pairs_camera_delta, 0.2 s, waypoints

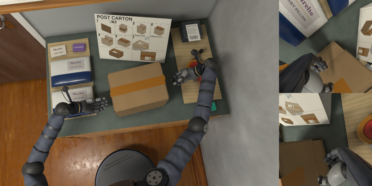R 191 -63 1127, -77 62 17, -4 -32 95, 42, tips 15 18 124, 21 75 125, 4 75 126, -13 76 121, -27 78 109. L -189 33 1093, 97 -24 6, 3 -12 -99, 42, tips 15 -18 124, 21 -75 125, 4 -75 125, -13 -76 122, -28 -78 110. Base. Camera 2034, 0 -23 -97

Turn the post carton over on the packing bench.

R: position x=-9 y=+3 z=+2 rotation rx=-14.1 ry=+1.4 rz=+10.4 thumb thumb_x=+0 thumb_y=+0 thumb_z=+0 index index_x=+0 index_y=+0 index_z=+0 middle middle_x=+0 middle_y=+0 middle_z=+0 ring ring_x=+0 ring_y=+0 ring_z=+0 little little_x=+0 little_y=+0 little_z=+0 | L: position x=+3 y=-1 z=+16 rotation rx=-10.2 ry=+2.5 rz=-0.6 grip=-1 thumb thumb_x=+0 thumb_y=+0 thumb_z=+0 little little_x=+0 little_y=+0 little_z=+0
